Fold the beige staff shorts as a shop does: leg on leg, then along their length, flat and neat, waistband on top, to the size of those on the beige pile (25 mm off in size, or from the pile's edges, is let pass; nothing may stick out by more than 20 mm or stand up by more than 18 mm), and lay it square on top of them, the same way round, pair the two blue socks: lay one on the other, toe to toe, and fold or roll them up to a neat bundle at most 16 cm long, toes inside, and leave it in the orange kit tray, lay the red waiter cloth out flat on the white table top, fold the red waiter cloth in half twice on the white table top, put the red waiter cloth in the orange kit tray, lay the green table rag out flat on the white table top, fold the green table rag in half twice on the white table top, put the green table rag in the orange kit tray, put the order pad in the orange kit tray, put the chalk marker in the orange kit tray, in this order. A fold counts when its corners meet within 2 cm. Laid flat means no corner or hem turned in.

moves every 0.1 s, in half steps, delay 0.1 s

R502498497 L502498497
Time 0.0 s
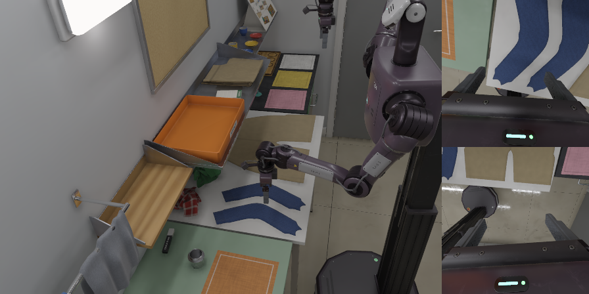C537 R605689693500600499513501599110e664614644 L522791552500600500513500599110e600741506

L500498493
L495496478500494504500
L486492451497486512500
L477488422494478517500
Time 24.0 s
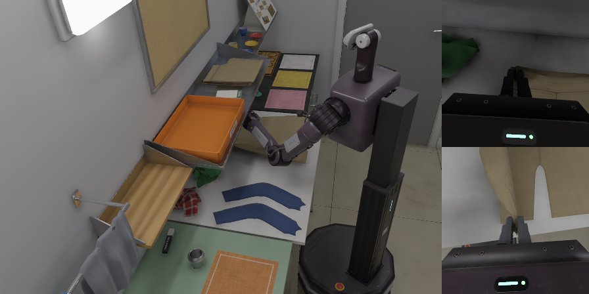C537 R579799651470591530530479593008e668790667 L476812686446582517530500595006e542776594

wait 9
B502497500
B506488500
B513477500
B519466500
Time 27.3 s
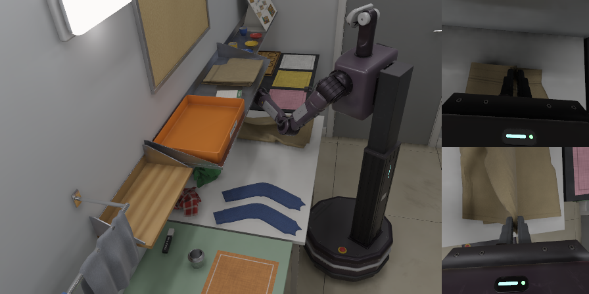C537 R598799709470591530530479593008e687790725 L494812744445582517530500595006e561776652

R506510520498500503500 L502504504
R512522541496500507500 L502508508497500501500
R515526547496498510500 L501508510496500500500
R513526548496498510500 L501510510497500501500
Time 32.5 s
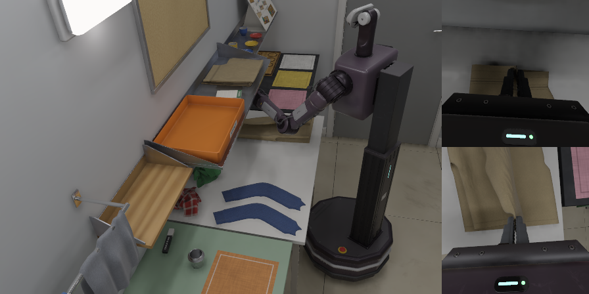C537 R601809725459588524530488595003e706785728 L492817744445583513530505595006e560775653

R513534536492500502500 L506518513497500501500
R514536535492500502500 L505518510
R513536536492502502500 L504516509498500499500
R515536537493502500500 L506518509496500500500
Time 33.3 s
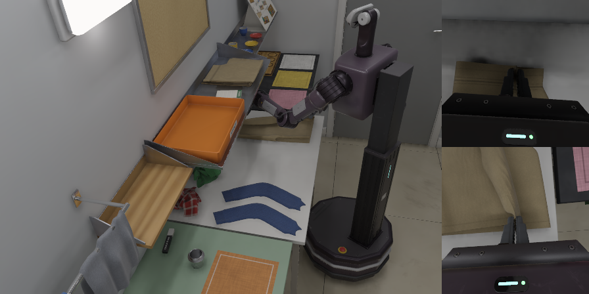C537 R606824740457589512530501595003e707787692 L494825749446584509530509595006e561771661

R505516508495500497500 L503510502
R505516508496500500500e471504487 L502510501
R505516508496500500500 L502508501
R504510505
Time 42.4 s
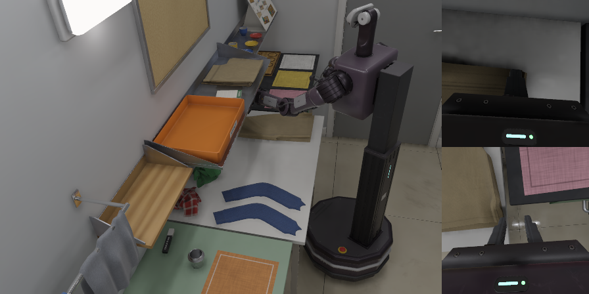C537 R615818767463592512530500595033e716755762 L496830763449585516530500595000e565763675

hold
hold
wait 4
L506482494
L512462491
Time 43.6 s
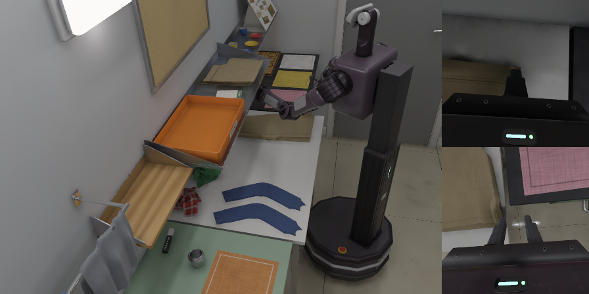C537 R615818768463592512530500595033e716755762 L499822763449585516530500595000e564767671

hold
hold
hold
L500496496
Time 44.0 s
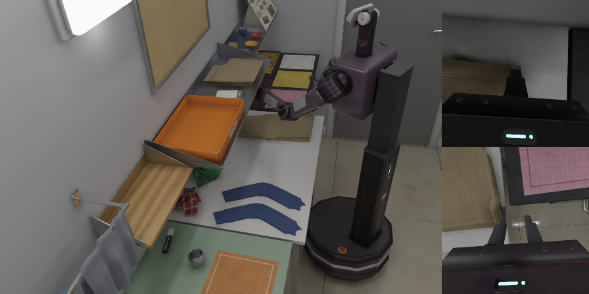C537 R615818768463592511530500595033e716755762 L499821762449585516530500595000e564767670

hold
L499498494
hold
hold
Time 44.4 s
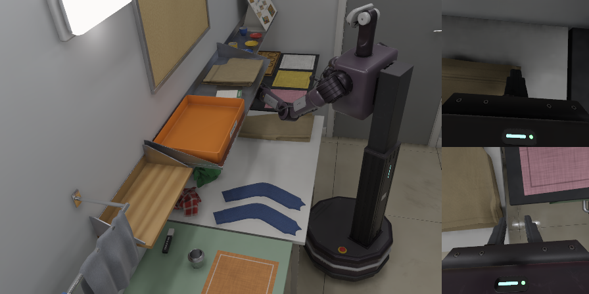C537 R615818768463592512530500595033e716755762 L499821762449585516530500595000e564767670

hold
L517494487494514499510
L536490475488526500511
L542488470487530499500
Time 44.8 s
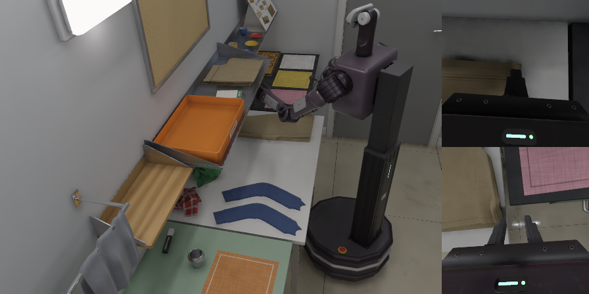C537 R615818768463592511530500595033e716755762 L502820761451585517537503593000e564768669

L543488472487532499513
L542488474486532500500
L540490473486530500506
L540490473487530499500
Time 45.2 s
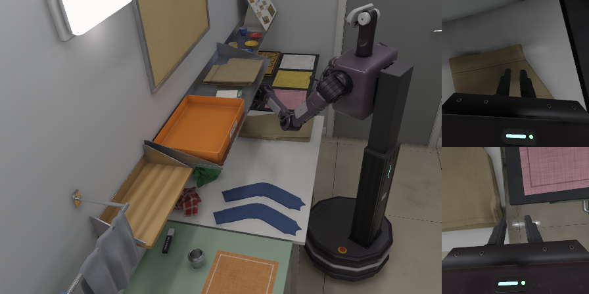C537 R615818767463592512530500595033e716755762 L511817755455587519558513581022e565775659

L541490471487530499505
L543490472486530500500
L540490473486530500506
L540490473487530499500
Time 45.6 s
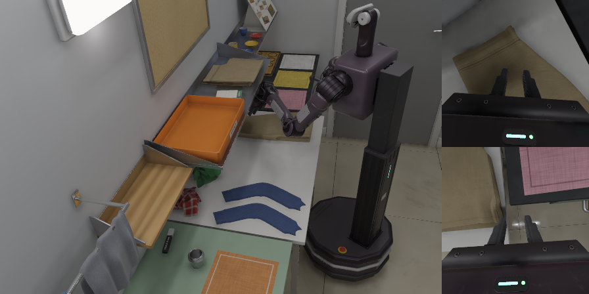C537 R615818768463592512530500595033e716755762 L521816749459589520575521563033e567779653

L540492473487530499503
L538496477488530500500
L534500479489532498504
L533502478489532498500
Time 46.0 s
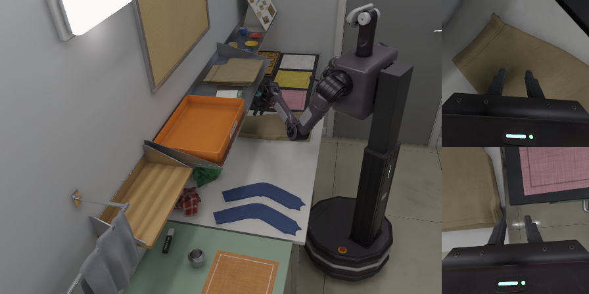C537 R615818768463592511530500595033e716755762 L529814744464591520587525542040e572783648

L532502480489532498504
L530502478489532498500
L530502478489532498504
L533502478489532498500
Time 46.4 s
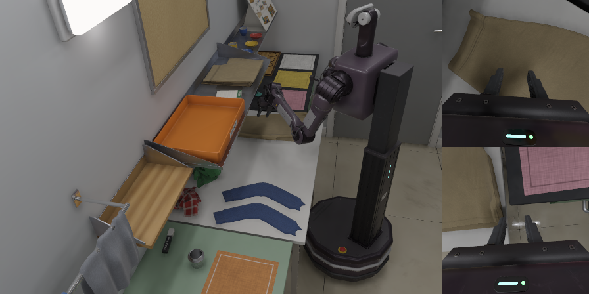C537 R615818768463592511530500595033e716755762 L536815740470593521595527517048e578786646

L532502480489530498500
L519502488494518499500
hold
R499498497 L499500497e497500493
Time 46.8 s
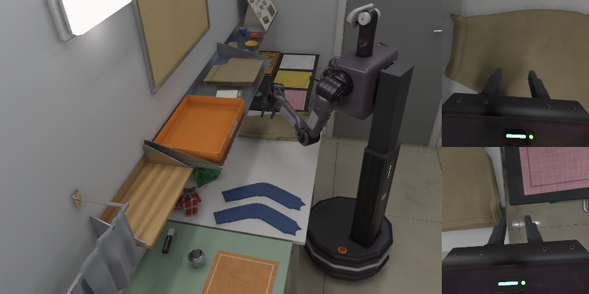C537 R615818768463592512530500595033e716755762 L541815737475595520596526498048e584788646

Le496502491
L508500491498508499503
L521500485494520499500
L529500480491528499507
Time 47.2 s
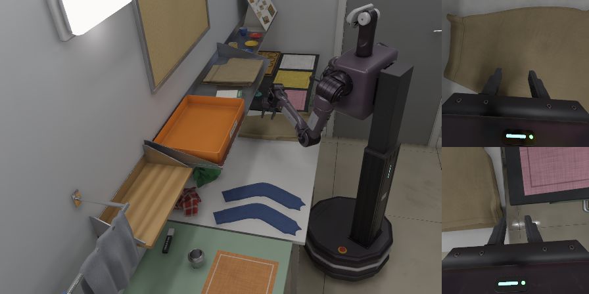C537 R615818767463592512530500595033e716755762 L542816736476595520597525494048e585789644

L533502478491532499500
L531502477491532499504
L531504477489532498500e524504496
L531502477489532498504
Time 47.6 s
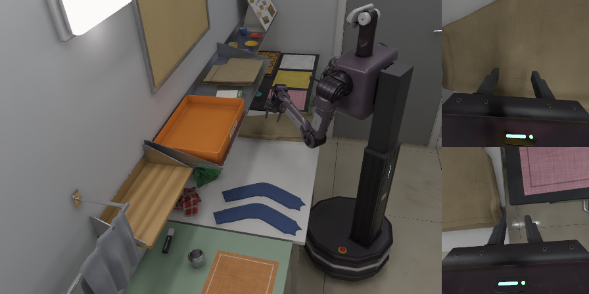C537 R615818767463592512530500595033e716755762 L549816732482597518592523469059e591790643

L533502478489532498500
L533502478489532498503
L531504477489532498500
L531502477489532498504
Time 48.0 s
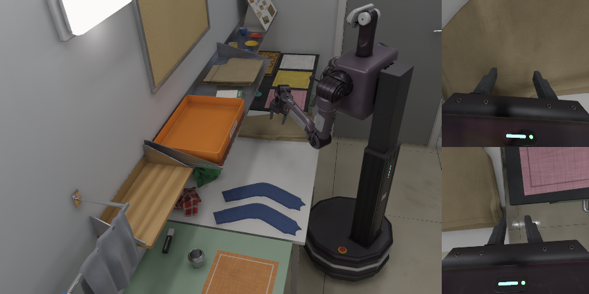C537 R615818767463592512530500595033e716755762 L556817727487598514582519445066e597791642

L529502476489532498500
L523502481494524499500
L511500490497512501500
hold
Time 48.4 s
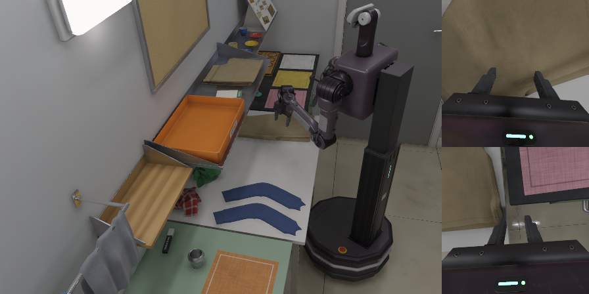C537 R615818767463592512530500595033e716755762 L562818723490599511569514429070e603791641

hold
hold
hold
L501500498
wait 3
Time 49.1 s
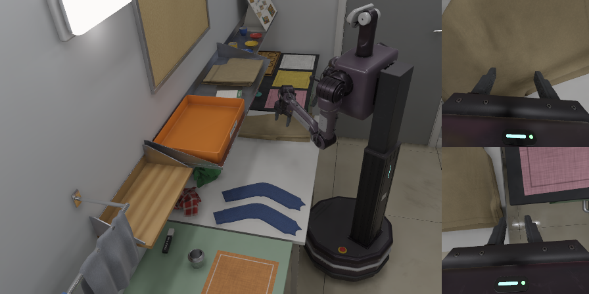C537 R615818767463592512530500595033e716755762 L562818723490599510568514428070e603791641

hold
R497498498502498501500
R487496499505496503500
R478492501509492505500
R471490501510490506500e491518492
R464488501514488508500e487526487
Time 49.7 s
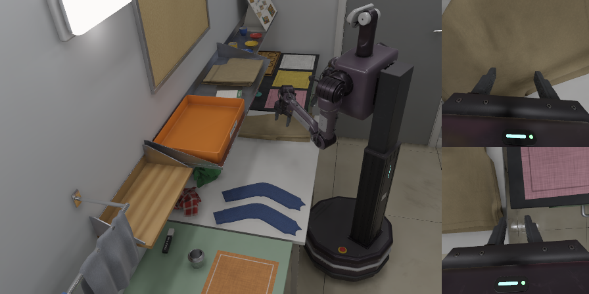C537 R613818768460591513527497596033e715756762 L562818723490599510568514428070e603791641

R458486502518484509500e484526488
R455482505521484508500e481528488
R451478507523484509500e479532485
R450478509526482507500e479534480
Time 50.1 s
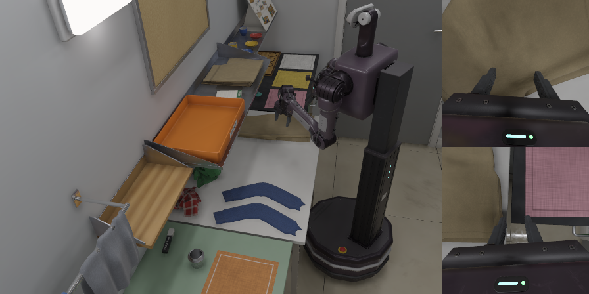C537 R604815769453586520516487598033e712761760 L562818723490599510568514428070e603791641

R451476510527484505500e479536477
R455474512528486503500e475536475
R460474515531486500500e473538471
R466476517531488496500e473538467
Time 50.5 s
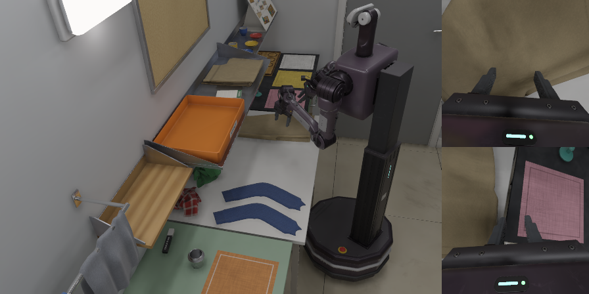C537 R593810772447579530505468594033e707769755 L562818723490599510568514428070e603791641

R473478516529490492500e470538465
R482484514525490487500e469536462
R489488514523492481500e469536459
R498494511520492479500e469532459
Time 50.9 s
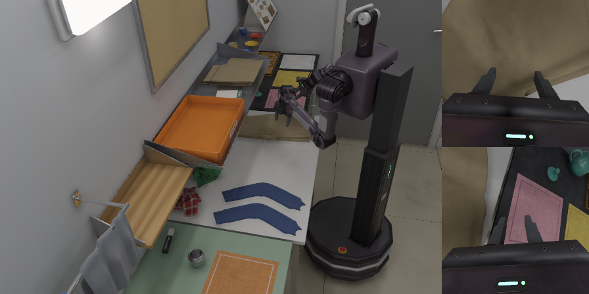C537 R587806776449575541494449586033e701778747 L562818723490599510568514428070e603791641

R506500506515492476500e470528460
R513504501510490473500e470526458
R518510494505490470500e470522458
R522516488500488469500e470520458
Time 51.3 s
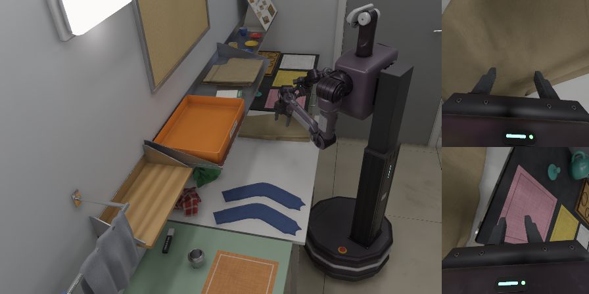C537 R588806778460579546479443579033e694785737 L562818723490599510568514428070e603791641

R523520481495486471500e470518458
R524522477490486470500e471516459
R523522470486484473500e473512460
R524520465484482476500e475510464
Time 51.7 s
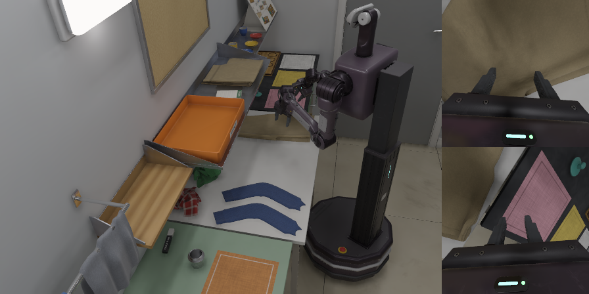C537 R593811775474588539459453578033e688789726 L562818723490599510568514428070e603791641

R522520464485482479500e476508466
R519518465483484482500e480506468
R517516466482484487500e480504471
R514514466484486488500e483504475
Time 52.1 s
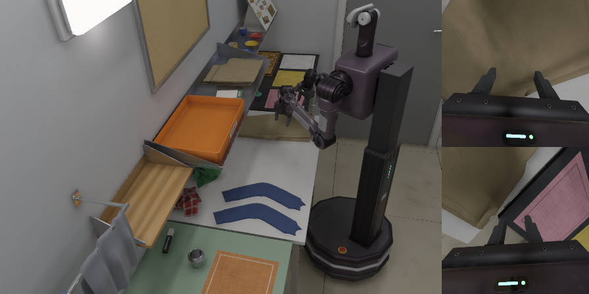C537 R597815768485596525442471576033e684791718 L562818723490599510568514428070e603791641

R512510470486488492500e484502481
R510506476490490494500e488502485
R507504481491492495500e490502489
R503502488e491500495
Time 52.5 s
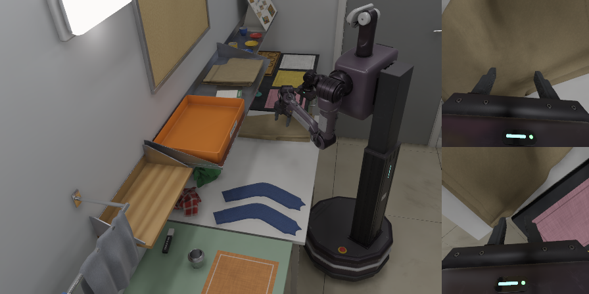C537 R600818761490599513433484573033e681792713 L562818723490599510568514428070e603791641

R501500494498498499500e496500500
Re496500502
hold
hold
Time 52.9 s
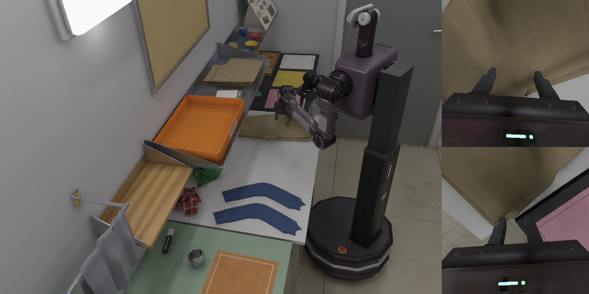C537 R600818760491599510431486571033e680792712 L562818723490599510568514428070e603791641

hold
hold
R502498501
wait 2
R501498498
R501494498 L501494498
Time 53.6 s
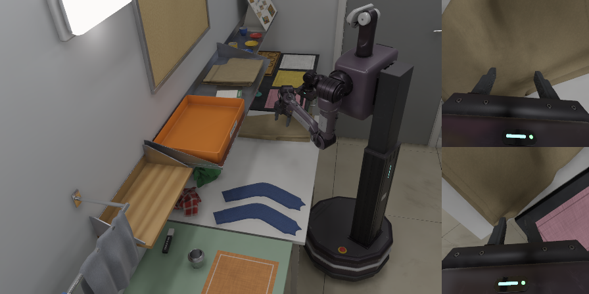C537 R600818760491599510431486571033e680792712 L562818723490599510568514428070e603791641

R501484498e497484501 L501484498e500484504
R501470498e497468501 L501470498e500468504
R501458498e497460501 L501460498e498458503
R501450498e494458501 L501450498e499458506
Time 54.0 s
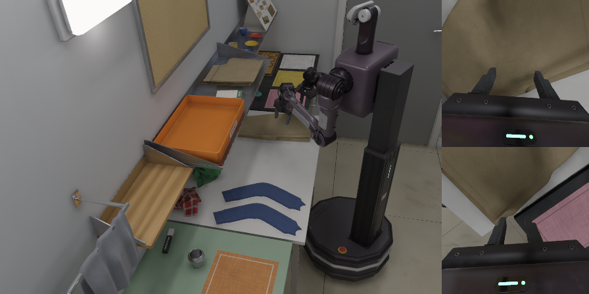C537 R600813760491599510431486571033e680789712 L562813723490599510568514428070e603788642

R501448498e493458503 L501446498e500458507
R501454498e496460502 L501454498e499458506
R501458498e496460502 L501460498e498460503
R501462498e497460501 L501462498e496460502
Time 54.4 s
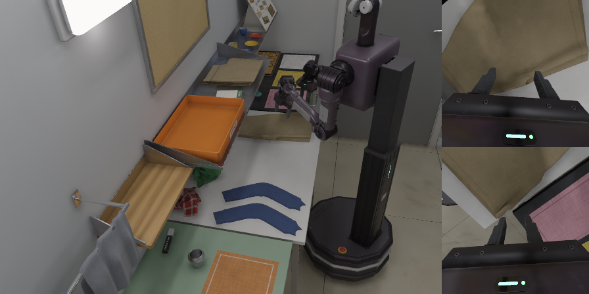C537 R600803760490599510431486571033e680779713 L562803723490599510568514428070e604778643

R501462498e497460501 L501462498e496460502
R501460498e497460501 L501460498e496460502
R501458498e496460502 L501458498e498460503
R501460498e497460501 L501458498e498460503
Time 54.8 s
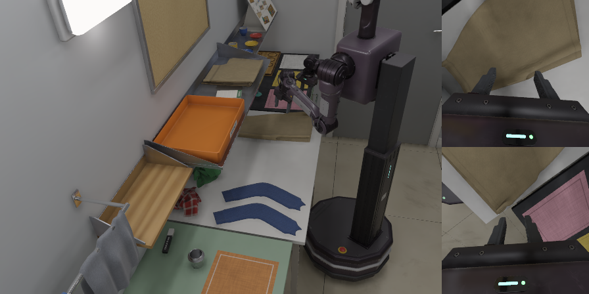C537 R600794760491599510431486571033e680771712 L562794723490599510568514428070e604770642

R501460498e499460502 L501460498e496460502
R501460498e499460502 L501462498e497460501
R501460498e497460501 L501462498e497460501
R501468498e498460499 L501466498e496460500
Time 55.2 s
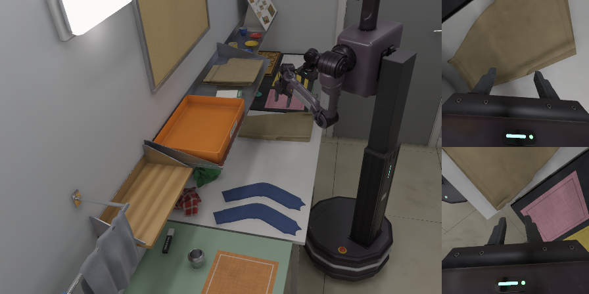C537 R600785760491599510431486571033e680762713 L562785723490599510568514428070e604761642

R501478498e501466498 L501478498e495468497
Re500484500
hold
hold
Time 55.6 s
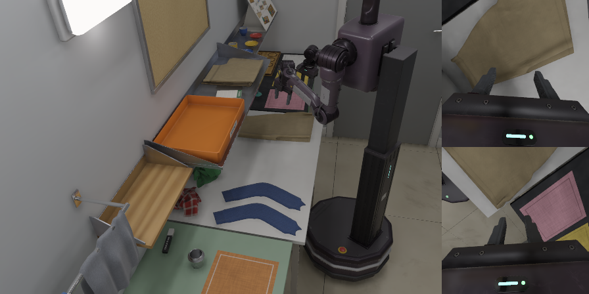C537 R600782760491599510431486571033e680755712 L562782723490599510568514428070e603754641

L501496498
hold
B500499501
B500495509
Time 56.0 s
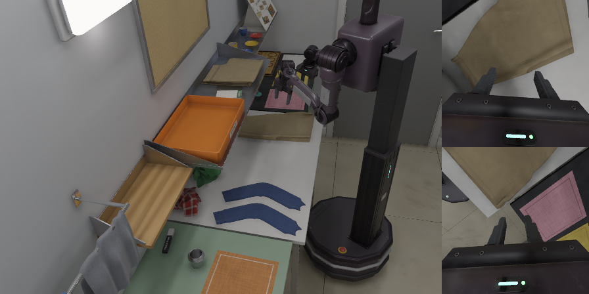C537 R600782760491599510431486571033e680755712 L562782723490599510568514428070e603755641

B500487522
L503498499 B501479537
B502471550
B502465560
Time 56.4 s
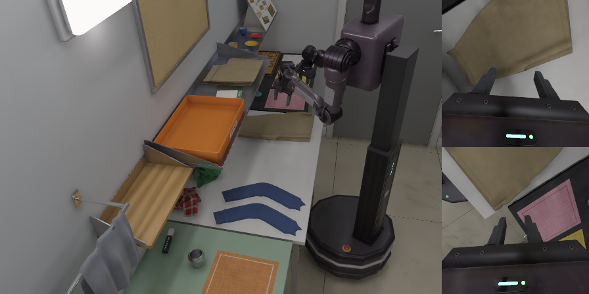C537 R596782760490599510426486565033e680755718 L560782720489599510574514434070e608755642

B502461567
B502460570
B503460570
B503461567
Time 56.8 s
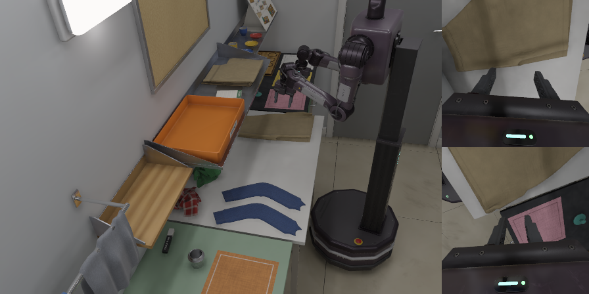C537 R587782759488599507414486549033e678755734 L561782713488599507586514451070e622755646

B502465561
B502471552
B501477539
B500485525
